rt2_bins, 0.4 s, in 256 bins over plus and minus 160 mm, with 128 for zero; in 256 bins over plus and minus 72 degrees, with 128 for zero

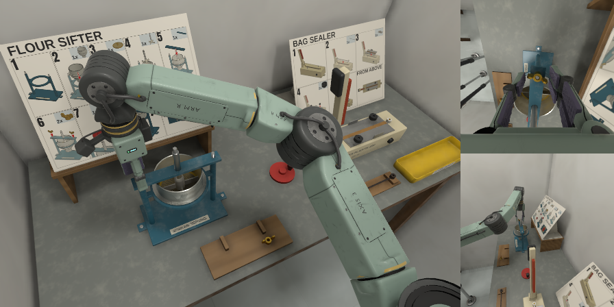R 766 195 216, -1 0 -100, 99 -11 -1, 44. Base. Camera 343 288 756, 50 -42 -76, -60 -80 4

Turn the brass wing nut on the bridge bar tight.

0 129 127 128 129 128 201 246 128 128 128
